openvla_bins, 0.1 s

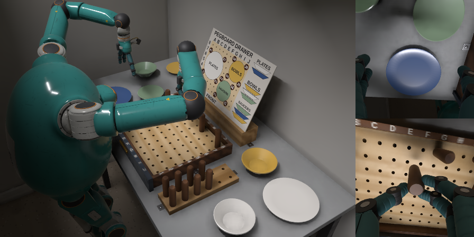R 36 -74 1388, 1 79 61, 66 45 -60, 14, tips 0 -16 145, 12 18 146, -12 11 146. L -249 -258 1630, 2 78 62, 50 54 -68, 126, tips 0 75 145, 12 -74 147, -12 -74 147. Base. Camera 974, -2 -78 -62

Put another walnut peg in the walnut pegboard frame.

127 131 135 128 126 127 1 128 127 128 128 128 128 128 128 128 128 128 128 128 128 128 255 128 128 128 128 128 128 128 128 128 128 128 128
